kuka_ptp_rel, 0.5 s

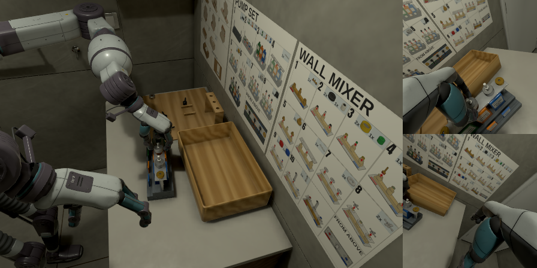R joints 61 60 -17 125 60 -99 38, 613 -353 1211, 1 0 -100, 100 0 1, 119, tips 21 -14 152, 30 130 154, 6 130 154. L joints 109 37 -99 112 53 -69 75, 697 15 1040, -3 -2 -100, -99 17 2, 19, tips 23 -31 153, 23 -86 154, 9 -54 83. Torso joints 514. Camera 765 -637 1711, 10 72 -69, 99 -11 2

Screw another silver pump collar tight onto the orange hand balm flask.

R: PTP_REL {A1 -0.05, A2 -0.06, A3 -0.10, A4 0.04, A5 -0.09, A6 -0.03, A7 0.06}
L: PTP_REL {A1 -0.17, A2 -13.53, A3 0.21, A4 -10.36, A5 10.62, A6 -33.59, A7 50.37}
L: GRIP(13.4)
L: SET_thumb({thumb_x -1.6, thumb_y -4.5, thumb_z -0.1})
L: SET_index({index_x 0.0, index_y 3.3, index_z 0.0})
L: SET_middle({middle_x 0.0, middle_y 0.1, middle_z 10.2})
